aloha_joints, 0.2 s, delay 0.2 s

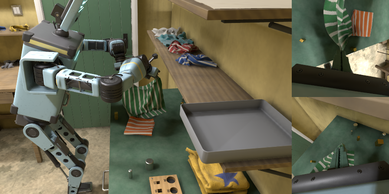R joints 106 30 -84 99 -115 51 30, 602 -13 1040, 52 52 -68, 71 -70 0, 2. L joints 96 38 -73 125 -102 80 60, 410 61 991, 13 -37 -92, -42 -86 29, 2. Torso joints 449. Base. Camera 407 -1305 1600, 9 88 -47, 99 -10 0
[1.667, 0.665, -1.271, 2.178, -1.779, 1.398, 1.054, 0.02, 1.858, 0.530, -1.467, 1.722, -2.010, 0.887, 0.515, 0.02, 0.449, 0.000, 0.000, 0.000]

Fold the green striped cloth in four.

[1.639, 0.672, -1.279, 2.177, -1.795, 1.404, 1.161, 0.00, 1.810, 0.445, -1.485, 1.653, -2.044, 0.839, 0.480, 0.00, 0.449, 0.000, 0.000, 0.000]
